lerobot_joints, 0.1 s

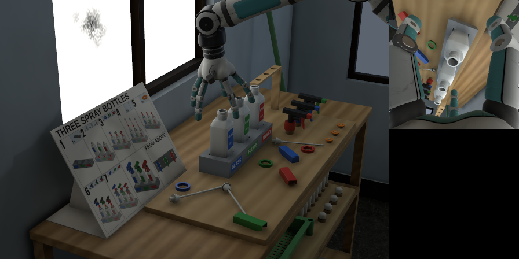R joints -11 44 70 -4 73 49, 681 105 224, -11 -9 -99, 80 -59 -4, 158, tips 0 -90 146, 85 -28 146, 53 73 147, -53 72 147, -86 -28 146. Torso joints 674. Base. Camera -51 1645 882, 43 -81 -40, -88 -47 1
{"j1.pos": -11.0, "j2.pos": 44.4, "j3.pos": 69.9, "j4.pos": -4.0, "j5.pos": 73.0, "j6.pos": 48.7, "grip.pos": 100, "thumb_x.pos": 0.0, "thumb_y.pos": -90.3, "thumb_z.pos": 146.1, "index_x.pos": 85.3, "index_y.pos": -27.9, "index_z.pos": 146.4, "middle_x.pos": 52.9, "middle_y.pos": 72.8, "middle_z.pos": 146.7, "ring_x.pos": -52.8, "ring_y.pos": 72.4, "ring_z.pos": 147.0, "little_x.pos": -86.4, "little_y.pos": -27.6, "little_z.pos": 146.3, "t1.pos": 673.6, "forward.pos": 0.0, "left.pos": 0.0, "turn_left.pos": 0.0}

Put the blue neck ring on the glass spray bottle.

{"j1.pos": -11.6, "j2.pos": 44.0, "j3.pos": 69.2, "j4.pos": -3.5, "j5.pos": 73.3, "j6.pos": 48.6, "grip.pos": 98, "thumb_x.pos": 0.0, "thumb_y.pos": -82.3, "thumb_z.pos": 146.1, "index_x.pos": 80.3, "index_y.pos": -25.9, "index_z.pos": 146.4, "middle_x.pos": 49.9, "middle_y.pos": 68.8, "middle_z.pos": 146.7, "ring_x.pos": -49.8, "ring_y.pos": 69.4, "ring_z.pos": 146.0, "little_x.pos": -81.4, "little_y.pos": -26.7, "little_z.pos": 146.3, "t1.pos": 673.6, "forward.pos": -0.1, "left.pos": -0.1, "turn_left.pos": 0.0}
